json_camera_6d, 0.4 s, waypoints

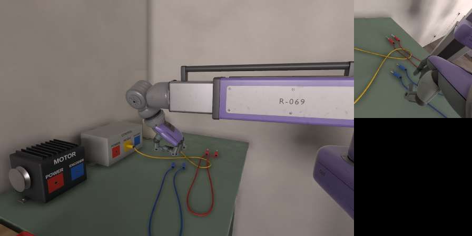R -31 120 684, -19 86 47, 98 18 6, 9, tips 18 28 104, 18 67 105, 6 36 87, -9 32 78, -18 32 70. Base. Camera 348, 3 -97 -22
{"arm": {"position": [-0.031, 0.120, 0.684], "rotation": [0.032, -0.476, 0.879, 0.981, 0.182, 0.063], "gripper": 0.009, "thumb": [0.018, 0.028, 0.104], "index": [0.018, 0.067, 0.105], "middle": [0.006, 0.036, 0.087], "ring": [-0.009, 0.032, 0.078], "little": [-0.018, 0.032, 0.070]}, "base": [0.000, 0.000, 0.000]}

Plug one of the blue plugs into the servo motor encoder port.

{"arm": {"position": [-0.016, 0.137, 0.697], "rotation": [0.105, -0.460, 0.881, 0.986, 0.163, -0.033], "gripper": 0.008, "thumb": [0.018, 0.029, 0.104], "index": [0.018, 0.067, 0.105], "middle": [0.006, 0.037, 0.087], "ring": [-0.009, 0.032, 0.077], "little": [-0.017, 0.032, 0.070]}, "base": [0.000, 0.000, 0.000]}
